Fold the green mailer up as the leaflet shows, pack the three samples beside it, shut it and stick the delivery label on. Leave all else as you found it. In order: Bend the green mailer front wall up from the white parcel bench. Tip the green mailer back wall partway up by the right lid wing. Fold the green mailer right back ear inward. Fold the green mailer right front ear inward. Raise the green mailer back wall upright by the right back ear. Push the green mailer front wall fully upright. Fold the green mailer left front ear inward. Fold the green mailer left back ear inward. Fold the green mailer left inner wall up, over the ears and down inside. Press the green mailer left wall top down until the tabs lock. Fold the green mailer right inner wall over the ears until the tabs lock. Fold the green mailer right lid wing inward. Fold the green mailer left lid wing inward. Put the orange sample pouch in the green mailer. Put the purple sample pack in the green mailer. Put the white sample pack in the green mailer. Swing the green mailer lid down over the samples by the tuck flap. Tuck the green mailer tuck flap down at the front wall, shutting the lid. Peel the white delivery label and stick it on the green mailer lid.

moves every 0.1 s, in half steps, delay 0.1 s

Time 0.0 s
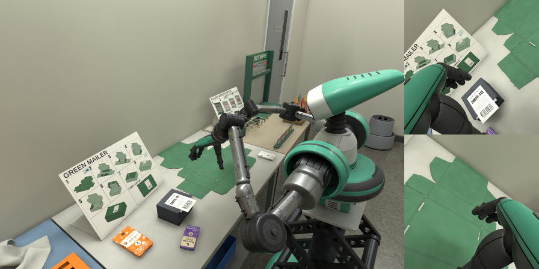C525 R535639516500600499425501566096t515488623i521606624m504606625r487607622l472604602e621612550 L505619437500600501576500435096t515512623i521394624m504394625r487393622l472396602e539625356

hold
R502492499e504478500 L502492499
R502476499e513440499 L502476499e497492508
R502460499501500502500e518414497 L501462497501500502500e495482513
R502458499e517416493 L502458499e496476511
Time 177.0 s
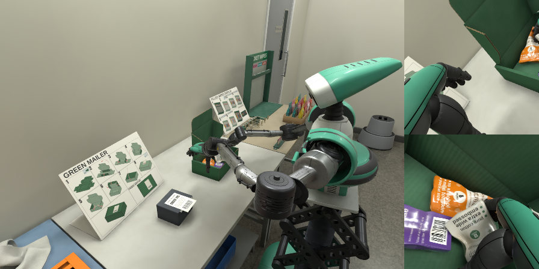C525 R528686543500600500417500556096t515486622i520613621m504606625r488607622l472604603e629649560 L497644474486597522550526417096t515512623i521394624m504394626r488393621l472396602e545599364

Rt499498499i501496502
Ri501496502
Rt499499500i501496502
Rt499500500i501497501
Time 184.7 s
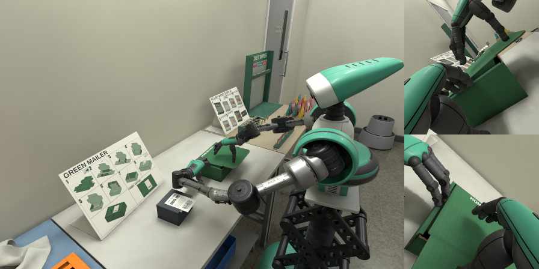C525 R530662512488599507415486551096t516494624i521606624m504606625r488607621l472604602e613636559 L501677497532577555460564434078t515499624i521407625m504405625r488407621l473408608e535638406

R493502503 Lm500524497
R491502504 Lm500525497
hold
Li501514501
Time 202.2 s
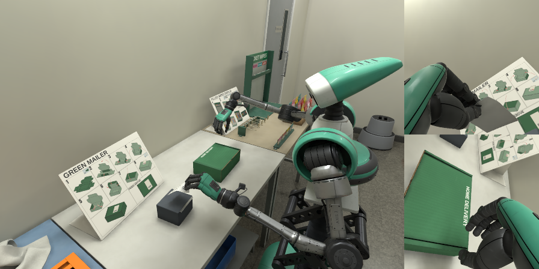C525 R531649563500600500424500435030t515525624i521569625m504569625r488570622l472572609e627623573 L487647435419542540538591481000t515461625i521451625m503449626r488453621l472451610e606662369

R497500493 L523498544501502502500
R493500490500498500500 L538498577502502504500
R493500488 L547500599503502503500t502482493i499507498m501505497e510534554
R490502487500498500500 L553498612503502503500e513538566
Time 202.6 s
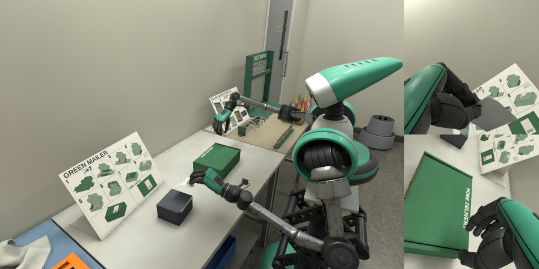C525 R530649561500600500425500434030t515525624i521569625m504569625r488570622l472572609e626623572 L493647449419541542536591482000t515461624i521451625m504449626r488453621l472451610e608667375

R488502483500496500500 L554498616502502504500e516536578
R486500478500496500500 L554498616502504504500e513530575
R485500476500496500500 L553500614e499522559
R484502472500494500500 L554502616503504503500i499510496e475516537
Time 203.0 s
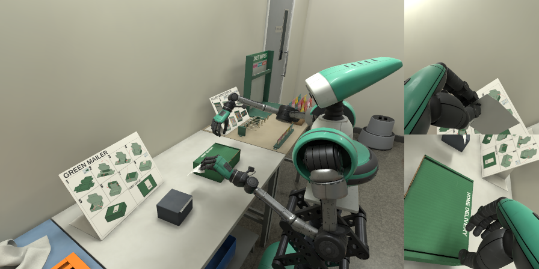C525 R528650557500600500427500432030t515525624i521569625m504569625r488570622l472572609e623624571 L505647474418538543534592482000t515459624i521449626m504449625r488454621l472451610e610673391

R484502472 L554500616503504503500e456514530
R482504473500496500500 L554500616503504503500e448514536
R482504473500494500500 L554500616502504504500e438512542
R482502473500494500500 L555500618502504504500e430508550
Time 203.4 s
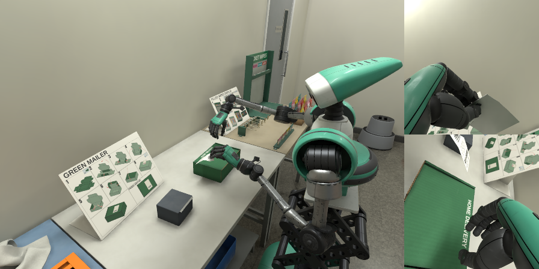C525 R524651551501600500429500429030t515525624i521569625m504569625r488570622l472572609e619624568 L517646499418535546531594483000t515460624i522449626m504449625r488454621l472451610e600676399

R484502472501494502500 L555502618502506504500e426502560
R484502472501496502500 L557500617e421496569
R484502472500496500500 L557502617503504501500e430490580
R482502473500496500500 L547512599501504502500e463492575
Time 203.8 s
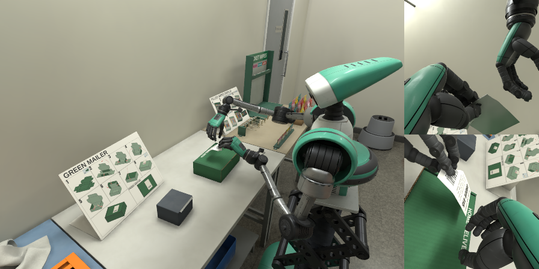C525 R520651544500600500432500426030t515525624i521569625m504569625r488570622l472572609e615624566 L530647526418531548527595484000t515460624i522449626m504449625r488454621l472451610e585676414

R484506474500494500500 L532532569501504502500e491496550
R489512479 L517548534e502500521
R492516486500498500500 L507550512e501500502
R498520494 L504546500e499500494
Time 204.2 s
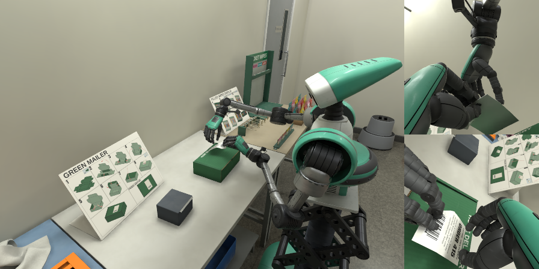C525 R517654541500600500434500425030t515525624i521569625m504569625r488570622l472572609e612624564 L533656533418531549526595484000t515459624i522449626m504449625r488454621l472451610e584675420

R499520498 L506540498
R500518500 L507534497
R500514500 L507532497
R500518500 L507524495
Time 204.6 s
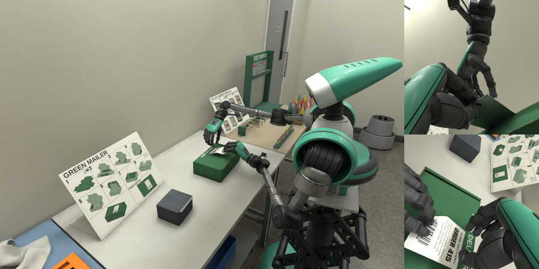C525 R517657541500600500434500425030t515525624i521569625m504569625r488570622l472572609e612626563 L534662532419531549526595484000t515459624i522449626m504449625r488454621l472451610e584675419

R500532500e505508502 L503512497
R500540500e507510501
R501540502
R500534500
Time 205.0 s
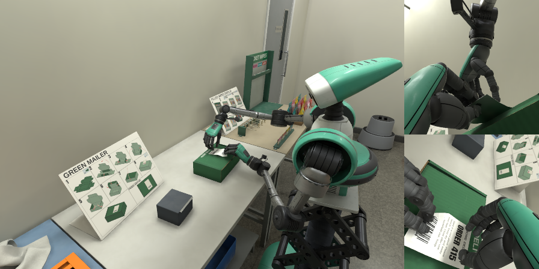C525 R517666541500600500434500425030t515525624i521569625m504569625r488570622l472572609e613628563 L535664532419531549526595484000t515459624i522449626m504449625r488454621l472451610e584676418

R500530500
R500522500
R500520500
R502524499
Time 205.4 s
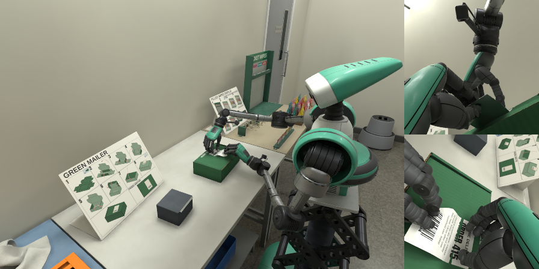C525 R517668541500600500434500425030t515524624i521569625m504569625r488570622l472572609e614630563 L535664532419531549526595484000t515460624i522450626m504449625r488454621l472451610e584676418

hold
hold
hold
R501528502m500501501 L500498500t502486495i499508497m500504498
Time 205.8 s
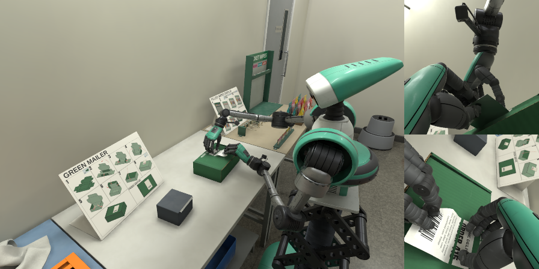C525 R517668541499600500434500425030t515524624i521568625m504569625r488570622l472572609e614630562 L535664532419531549526595484000t515460624i522450626m504448625r488454621l472451610e584676418

R501532502i500502501 L500496500t501495498i499503499m500502499
Lt500501500i500499500m500499500
Rm500502501 L502496499t500501500i500499500m500499500r500498500l500498500
Rt500502501 L502496499t500501500i500498500m500498500r500497500l500497500
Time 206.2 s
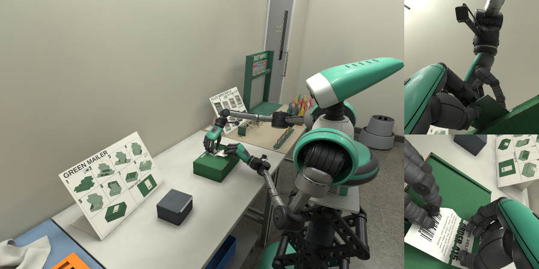C525 R517668541499600500434500425030t515523624i521568625m504568625r488570622l472572609e613630562 L535663532419531549526595484000t515463625i521449626m504448625r488453621l472451610e584676418

Ri500503501 L500496500t500501499i500497500m500497500r500496500l500496500
Rm500503501 L502496499t500503499i500493500m500494500r500493500l500495500
Rt500502500i500503501 L504498498t500508499i500487500m500489500r500490500l500485500
L507500495t500508499i500489500r500486501l500486500
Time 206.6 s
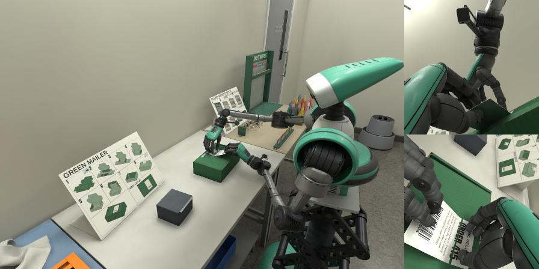C525 R517668541500600500434500425030t515524625i521568625m504569625r488570622l472572609e613630562 L536663531419531549526595484018t515473625i521439626m504439625r488444621l472440610e584676418

L512500493t500505498l500490500
Ri500504501 L516498491i500498500r499494500
L521498489t499497498
L525498487t499494498
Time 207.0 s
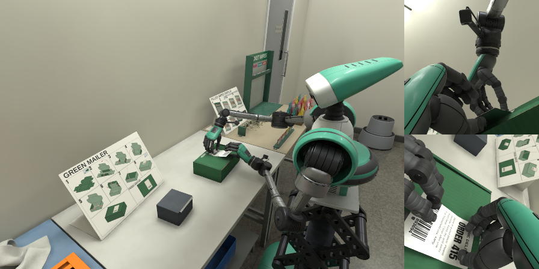C525 R517668540500600500434500425030t516524625i521568625m504569625r488570622l472572609e613630562 L537663530418530549526595484029t515479624i521435626m504436626r487436621l472434610e585676417

L526498489t499493499
Ri499504500 L520498491t500492499
Rt496502499 Lt500491499
Rt495502499 Lt500492498
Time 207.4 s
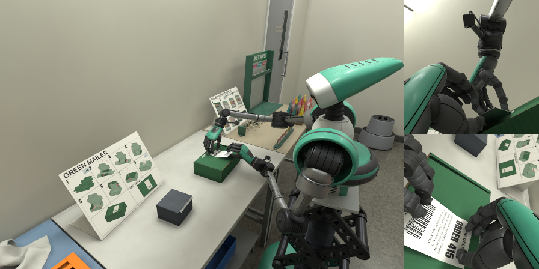C525 R517668540500600500434500425031t519524624i521569625m504571625r488570622l472572609e613630562 L539663528418530549526595484025t514475625i521435626m504435626r487435621l472434610e586676415

Rt494502499 Lt501492498
Rt495503499i500502500
R500534504t497509499i500497500m500498500 L512500497
Rt498517497i500493499m500496499 L515500496
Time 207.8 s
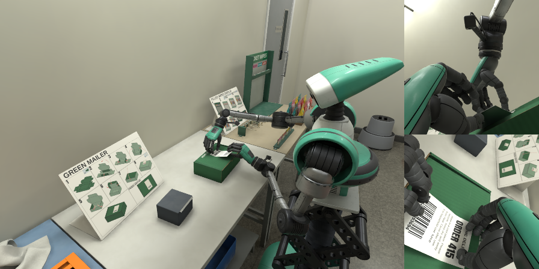C525 R517668540499600500434499425031t518524624i521569625m504570625r488570622l472572609e614630562 L540663528418530549526595484022t515472624i521435626m504435626r487435621l472434610e587676415

Rt499525493i499488498m500493498 L517500493t500497500
Rt500525492i499487497 L508502494t500501501
Rt500508498i500492499
Rt498479506i501506502m500505502
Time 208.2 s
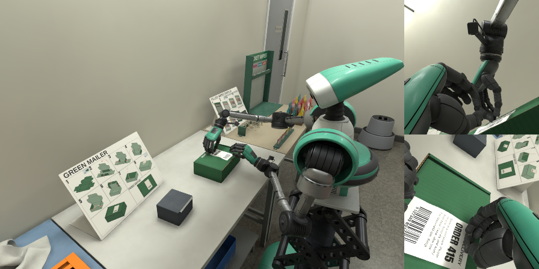C525 R516669539498600499434498425001t517548617i521563623m504563623r488570622l472572609e613630562 L543663526419531549526595484019t515470624i521435626m504435626r487435621l472434610e589677413

Ri501508503m500507503
Ri500509503m500505502
Rt499486503i500508503m500504502
Rt499487502i500507502
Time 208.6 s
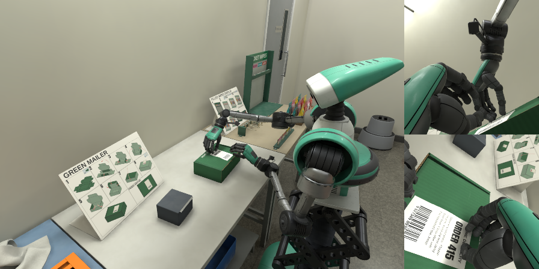C525 R517668540498600499434498425021t516532623i521567625m504568625r488570622l472572609e614630562 L544662527419531549526595484020t515470624i521435626m504435626r487435621l472434610e589677413

Rt499486502i500507502m500503501 L494504502
R503534507t499486502i500508502 L492504506
Rt499487502 L492504506
Rt498487502i500508502
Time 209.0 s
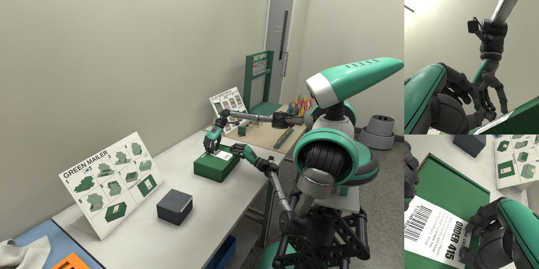C525 R517668540498600499434498425027t516527623i521568625m504570625r488570622l472572609e614630562 L543663527419531549526595484020t515470624i521435626m504435626r487435621l472434610e588677414

Rt498487502i500509501m499502500
Rt498487502
R502534506t498484502i500512501m499504500r500502500l500502500 L498502501
R502518506t498482501i500514501m500505500r500503500l500504500 L502494484499500498500e499500483
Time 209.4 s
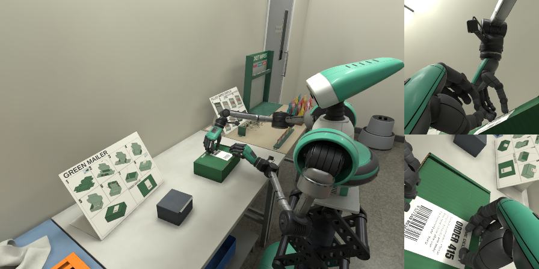C525 R517668540499600500434499425030t515526624i521570625m503572625r488571622l472573609e613630562 L543663526419531549526595484020t515470624i521435626m504435626r487435621l472434610e588677413

R505502502t498481501i500514501 L504486463498498496500e501498462
R520490491t499483501i500512501m501502500 L472480440495498493500e494494440
R535482476500498500500t500499500m500499500 L433478420493500490500e482488423
R539494474t501509500i500496500m500498500 L412476407493500488500e472480414
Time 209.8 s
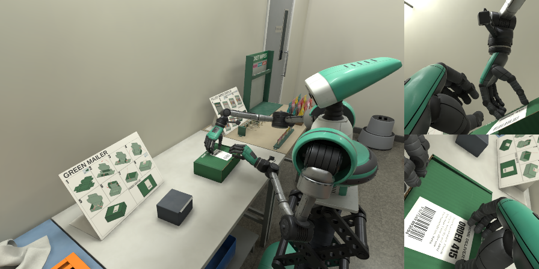C525 R522666538500600500435500424054t514509625i521583626m504575625r488573622l472576609e617630565 L534659513421538548532593481020t515470624i521435626m504435626r487435621l472434610e587676402

R532514478t501512499i500491499m500498500 L408476407493500488500
R519524488i500491499 L403478416493500490500
R507522497 L397482422493500490500
R503512501t500502500i500497500 L390486432493500490500
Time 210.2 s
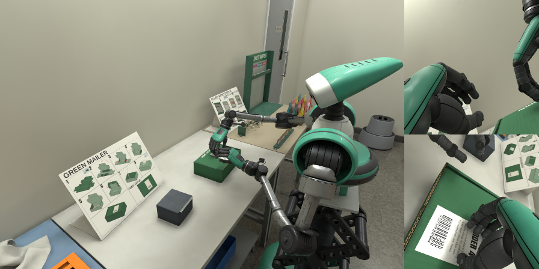C525 R525668535499600500435499424040t515519624i521575625m504573625r488573622l472576609e621632566 L513655495424546546540589476020t515470624i521435626m504435626r487435621l472434610e579669386

R504506500t501506500i500497500m500499500 L385490440493500490500
R513494494t502515497i500492499m500496499 L387494449494500492500
R525480487t502523494i500487497m500494498 L396494455495500493500
R537486480t500496500i500501500m500501500 L430496469
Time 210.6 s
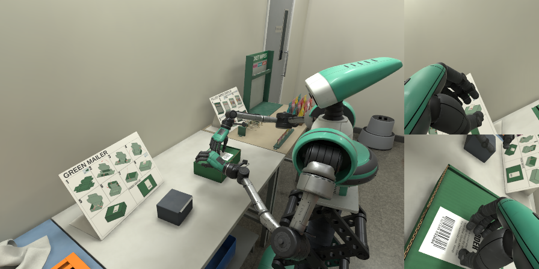C525 R528666533500600500435500424015t516536621i521565624m504568624r488573622l472576609e623632567 L490654484427552544545585473020t515470624i521435626m504435626r487435621l472434610e568660377

R542506476 L467496484499498498500
R531522482 L491500495499498498500
R513526494
R500518500t500498501
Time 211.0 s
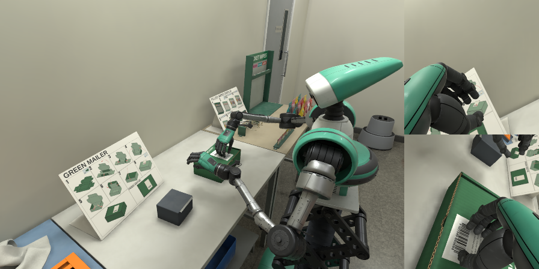C525 R534669530499600500435499424035t515522624i521572625m504572625r488573622l472576609e628634569 L488653483427553543546585473020t515470624i521435626m504435626r487435621l472434610e566658376

R501510502
R501492502m500501501
R502468504
R508438523499508503500t500499500
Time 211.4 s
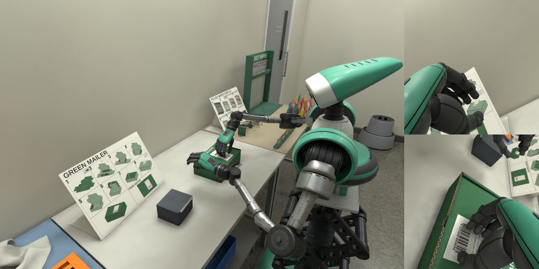C525 R534666531500600500435500424037t515521625i521573625m504573625r488573622l472576609e628633569 L488654483427553543546585473020t515470624i521435626m504435626r487435621l472434610e566658376

R519422549497516503500e529466527
R531438582496528506500 L502498499
R539462607495536509500
R544478623493540509500
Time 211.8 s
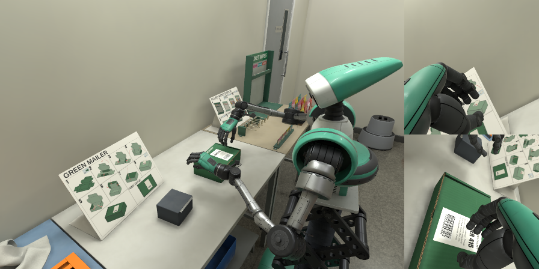C525 R540653549494600498420494441037t515520624i521573625m504573626r488573622l472576609e639628575 L488654483427553543546585473020t515470624i521435626m504435626r487435621l472434610e566658376

R545480624493540509500
R545480620493540509500
R544480618493540509500
R538482603495534509500
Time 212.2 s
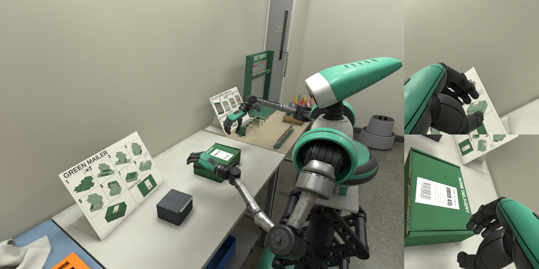C525 R549649575486599495407485467037t515520624i521573625m504573626r488573622l472576609e657624579 L488654483427553543546585473020t515470624i521435626m504435626r487435621l472434610e566658376

R529486583497528508500
R517492549500516504500
R506498519500506500500
hold
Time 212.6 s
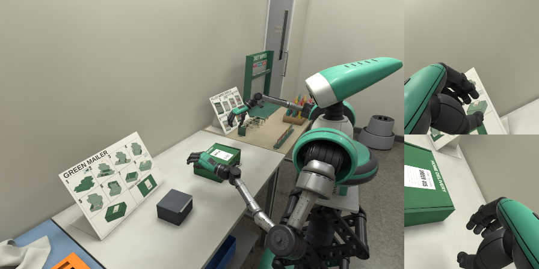C525 R552648584483599496404483476037t515520624i521573625m504573626r488573622l472576609e663622579 L488654483427553543546585473020t515470624i521435626m504435626r487435621l472434610e566658376

hold
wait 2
L502498499
L506498498
L506498498
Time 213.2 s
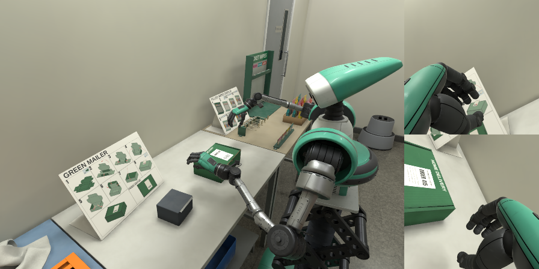C525 R552648583484599496404483476037t515520624i521573625m504573626r488573622l472576609e663622579 L488654483427553543546585473020t515470624i521435626m504435626r487435621l472434610e566658376

hold
L500498500
hold
Rt500499500i500501500m500501500r500501500l500501500 Lt500502501i500499500m500499500r500498500l501498500
R504498498500502500500t500494500i500507500m500507500r500507500l500506500 L503496497t500508501i500493500m500493500r500493500l501492500
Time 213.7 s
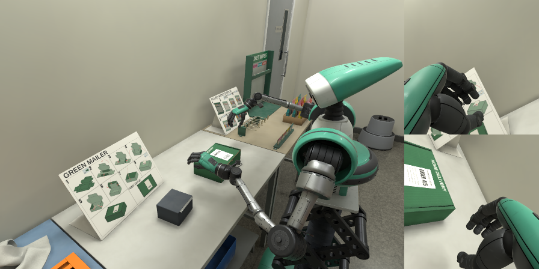C525 R552648583484599496404483476038t515520624i521573625m504573626r488573622l472576609e663622579 L489653483427553543546585473020t515470624i521435626m504435626r487435621l472433610e566658376

R510494498501504502500t500488500i500512500m500512500r500512500l500512500 L506494493499500498500t500513500i500488500m500488500r500488500l501488500
R518492497499506503500t500484500i500516500m500516500r500515500l501512500 L508488488498500496500t500517500i500484500m500484500r500484500l500485500
R522490495499506503500t500482500i500517500m500517500r500517499l501512498 L511484484498502494500t500518500i500483500m500483500r500482500l500483499
R525486493498508501500t500482500i500518500m500518500r500516499l501512496 L513482479495502493500t500518500i500482500m500482500r500482500l500484497
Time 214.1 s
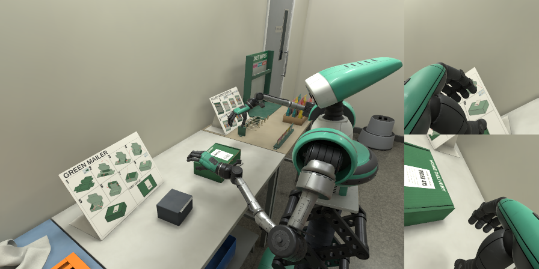C525 R556646583482598496404482480077t515501625i521593626m504593626r488593622l473592608e668620579 L491651480429556543548583472060t515491625i521416626m504416626r487415621l473413609e565655373

R532484493500510500500t500484499i500516499m500516500r500514500l500511495 L516480476495500493500t500518500i500483500m500482500r500482500l500485495
R534482492501512502500t500490498l500508496 L518476475494500492500t500518499i500483499m500482500r500484500l500488495
R535482491499512503500m500505499r500507500l499507496 L519476474494500492500t500513498i500488498m500487499r501491500l500491496
R532484493499510503500l499506497 L516478476495500493500r500493500l499494497
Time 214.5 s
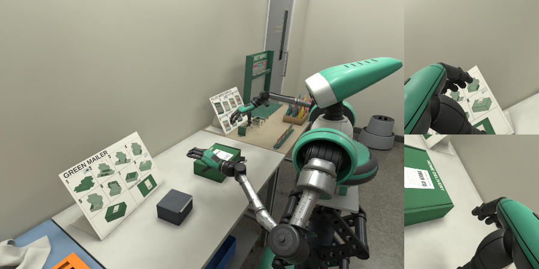C525 R563642581480598498403480488096t515488623i521604625m504606625r488606622l473600604e677613578 L494646475432561541552579468096t515511623i522396625m504395625r488397622l473398604e563647366

R526488495498508501500 L514482481497500493500r500496500
R521490498500506500500 L511486484498500494500
R516492497500506500500 L509488490497500497500
R510496498 L506492493
